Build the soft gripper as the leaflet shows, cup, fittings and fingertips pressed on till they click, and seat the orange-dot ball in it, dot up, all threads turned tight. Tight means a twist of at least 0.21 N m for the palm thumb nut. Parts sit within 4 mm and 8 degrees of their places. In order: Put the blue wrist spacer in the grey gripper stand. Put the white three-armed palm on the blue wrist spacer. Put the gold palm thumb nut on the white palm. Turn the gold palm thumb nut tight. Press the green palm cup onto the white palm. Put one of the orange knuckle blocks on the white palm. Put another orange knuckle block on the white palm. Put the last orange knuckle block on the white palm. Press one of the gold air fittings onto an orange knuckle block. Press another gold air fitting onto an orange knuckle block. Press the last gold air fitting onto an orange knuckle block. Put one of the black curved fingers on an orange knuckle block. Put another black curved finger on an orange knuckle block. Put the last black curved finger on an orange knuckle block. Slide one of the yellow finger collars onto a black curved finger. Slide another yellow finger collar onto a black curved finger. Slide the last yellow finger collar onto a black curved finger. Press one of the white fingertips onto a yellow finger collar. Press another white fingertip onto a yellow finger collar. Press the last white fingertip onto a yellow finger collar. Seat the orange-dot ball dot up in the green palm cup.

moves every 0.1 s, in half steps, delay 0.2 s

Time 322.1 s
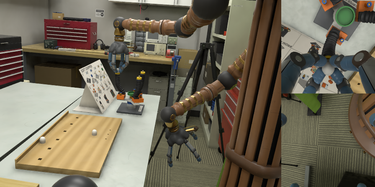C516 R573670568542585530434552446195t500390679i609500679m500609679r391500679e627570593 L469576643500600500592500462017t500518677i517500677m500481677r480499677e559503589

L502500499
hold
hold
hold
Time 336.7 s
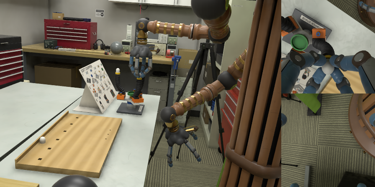C516 R573670568542585530434552446195t500390679i609500679m500609679r391500679e627570593 L504576617500600500594500465017t500518677i518500677m500481678r481500678e602506580

L499522498t500483490i474500483m500527483r527500483
L499524498
L500500500
hold
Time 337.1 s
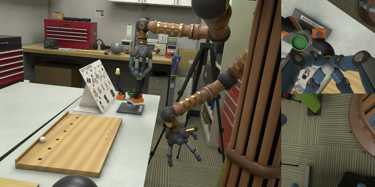C516 R573670568542585530434552446195t500390679i609500679m500609679r391500679e627570593 L504576617500600500594500465017t500518677i518500677m500481677r481500678e602507579

hold
L501502496
hold
hold
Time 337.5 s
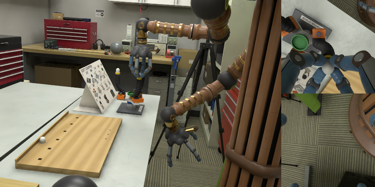C516 R572670569542586530434552446195t500390679i609500679m500609679r391500679e627570593 L504576617500600500594500465017t500518678i518500677m500481677r481500678e602507580

hold
L500500500t500484491i476500486m500524486r524500486
L500498500t500488493i481500489m500519489r520500489
L501498502t500490494i484500491m500516491r516500491
L499498502t500491496i486500493m500514493r514500493
L500502500t500492496i488500494m500512494r512500494
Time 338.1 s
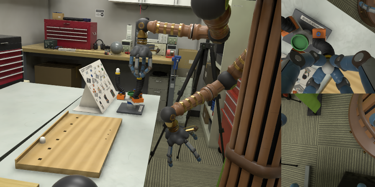C516 R573670568542585530434552446195t500390679i609500679m500609679r391500679e627570593 L504576617500600500594500465018t500518678i519500678m500481678r481500678e602506580

L501504496t500493496i489500494m500511494r511500494
L501506496t500493497i490500495m500510495r510500495
Lt500494497
Li491499496m500509496r510500495
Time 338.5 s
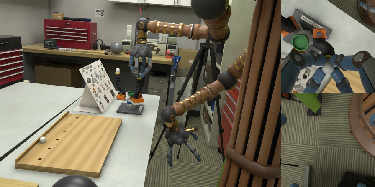C516 R573670568542585530434552446195t500390679i609500679m500609679r391500679e627570593 L504575617500600500594500465019t500519678i519500678m500481678r481500678e601506580

Lm500508496r509500496
Lt500496498i494499497m500506497r507500497
L500502500t500499499i498500499m500502499r502500499
Lt500501500i501500500m500499500r499500500
L501500498t500501500i501500500
L501494498t500502500i502500500m500498500r498500500
L501482498t500502500i502500500m500498500r498500500
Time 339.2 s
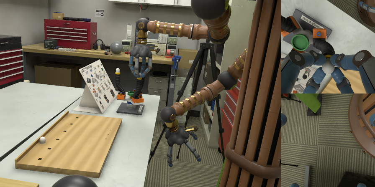C516 R573670568542585530434552446195t500390679i609500679m500609679r391500679e627570593 L504576617500600500594500465021t500520678i520500678m499480678r479501679e601507580

L499470498t500505500i506500500m500494500r494500500
L496454493500498500500t500508500i509500500m500492500r492500500
L489446484e491470511
L471462463500498500500m500495500r496499500e481476514
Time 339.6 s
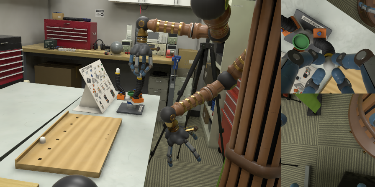C516 R573670568542585530434552446195t500390679i609500679m500609679r391500679e627570593 L504572617500600500594500465027t500524678i523500678m499477678r476501679e602505580

L449484440500496500500
L437504426500496500500
L432518422500496500500i501500501m501499501
L433528417500494500500e443522512
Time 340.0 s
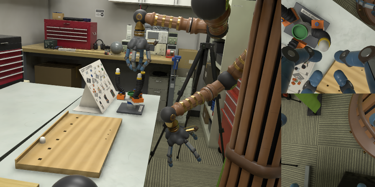C516 R573670568542586530434552446195t500390679i609500679m500609679r391500679e627570593 L498564610500600500594500467041t500530678i530500678m499470678r470500679e598501582

L433530419500494500500e441522511
L436530421498496501500e436522510
L436530421498496501500
L434530423500494500500
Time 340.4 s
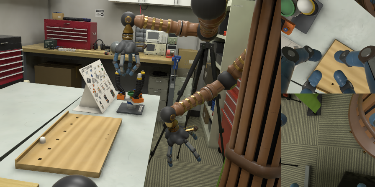C516 R572670568542585530434552446195t500390679i609500679m500609679r391500679e627570593 L483570593500600501595500470042t500530678i531500679m500469679r470500679e586506585

L434530421501494502500
L435530419501496502500e429526500
L436530421501496502500e424522497
L436532423498494501500e421524494
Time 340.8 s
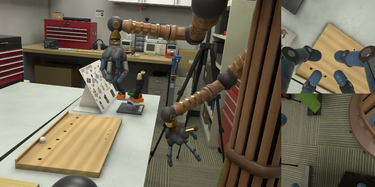C516 R572670568542586530434552446195t500390679i609500679m500609679r391500679e627570593 L468577575500600500597500474042t500530678i531500679m500469679r470500679e571512586

L436530423498494501500e418524490
L436530421501496502500e419526486
L436530421501496502500e418524482
L436530421501494502500e417522478
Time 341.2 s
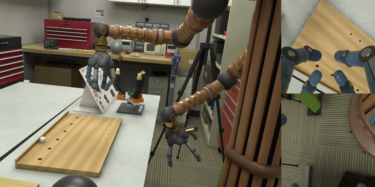C516 R572670568542585530434552446195t500390679i609500679m500609679r391500679e627570593 L453584558501600500597499478042t500530678i531500679m500469679r470500679e553516585

L436530423501494502500e418522474
L436530423e418522469
L436528423499496502500e419520465
L436528423499494502500e418518461
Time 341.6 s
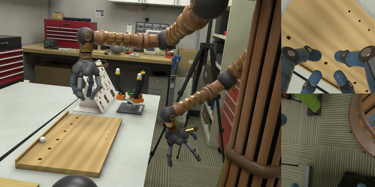C516 R572670568542585530434552446195t500390679i609500679m500609679r391500679e627570593 L440591543501600500598499481042t500530678i531500679m500469679r470500679e534521580

L438530422501494502500e421518458
L438530422501496502500e422516454
L437530425501496502500e423514449
L440534428501496502500e429514448
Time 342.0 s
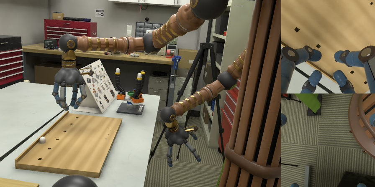C516 R572670568542585530434552446195t500390679i609500679m500609679r391500679e627570593 L423599524501600500599499485042t500530678i531500679m500469679r470500679e515525571

L445538431499496504500e437516447
L451540439499496504500
L461542453501496502500
L475544470501496502500
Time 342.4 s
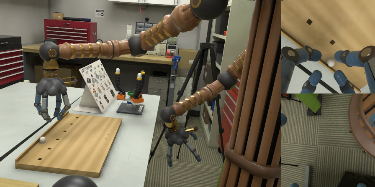C516 R572670568542585530434552446195t500390679i609500679m500609679r391500679e627570593 L411606509501600500599499487042t500530678i531500679m500469679r470500679e498528559

L487542485
L496534495
L502524499
L502512501
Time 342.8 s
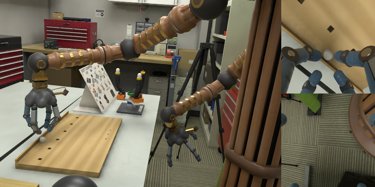C516 R572670568542585530434552446195t500390679i609500679m500609679r391500679e627570593 L403616500501600500600499490042t500530678i531500679m500469679r470500679e491532551

hold
hold
hold
hold
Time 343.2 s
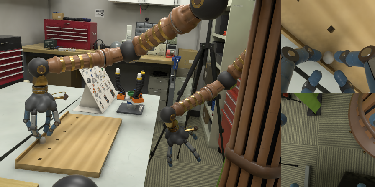C516 R572670568542585530434552446195t500390679i609500679m500609679r391500679e627570593 L402621500500600500600500490042t500530678i531500679m500469679r470500679e492534550

hold
L504496499
L504496501
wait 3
L503508497e497498497
L503518497e496504493
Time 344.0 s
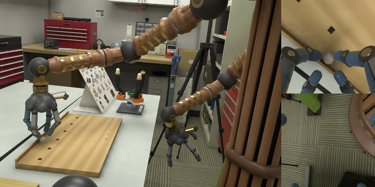C516 R572670568542585530434552446195t500390679i609500679m500609679r391500679e627570593 L402621500500600500600500490042t500530678i531500679m500469679r470500679e492534550

L501524498e500510492
L501526498e499512490
L504522499e500510492
L504516499e500508494
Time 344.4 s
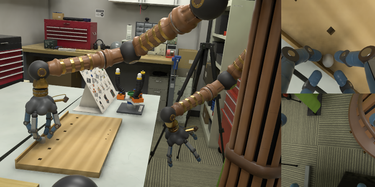C516 R572670568542585530434552446195t500390679i609500679m500609679r391500679e627570593 L402624500500600500600500490042t500530678i531500679m500469679r470500679e492535549

L504510499
Lm499503499
Lm499504499
hold
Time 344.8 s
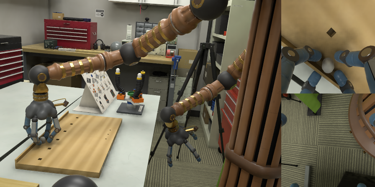C516 R572670568542585530434552446195t500390679i609500679m500609679r391500679e627570593 L402629499500600500600500490044t500530678i531500679m500467680r470500679e492536548

Lt500498501i496500500m500503499r502500501
Lt500493500i491500500m500502499r508500500
Lt500488500i487500500r512500500
Lt500499499i497500498m500506498r503500498
Lt500497496i492500494m500515494r508500494
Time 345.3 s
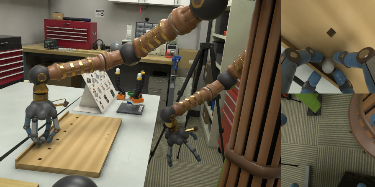C516 R572670568542585530434552446195t500390679i609500679m500609679r391500679e627570593 L402629499500600500600500490039t500525679i526500680m500467680r474500679e492536548

Lt500492493i485500488m500525488r515500489
Lt500485491i478500486m500531483r522500486
Lt500489494i480500488m500527485
L504492501m500523487
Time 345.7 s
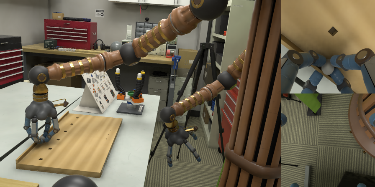C516 R572670568542585530434552446195t500390679i609500679m500609679r391500679e627570593 L402630499500600500600500490026t500519675i519500675m500473677r480500675e492536548

L504476501
L505460503i481500488
L510444514m501523487
L520444526i480501487m501512494r520501487e518478532
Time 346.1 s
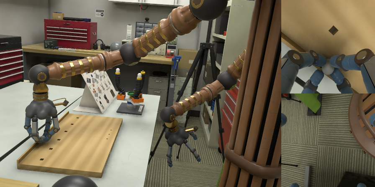C516 R572670568542585530434552446195t500390679i609500679m500609679r391500679e627570593 L402627499500600500600500490020t500518674i518500675m500478675r481500675e492536548

L531446543e531476543
L542450561e546478551
L550454571e557482554
L556456580t500490494i480502487m500511495r521502487e564482555
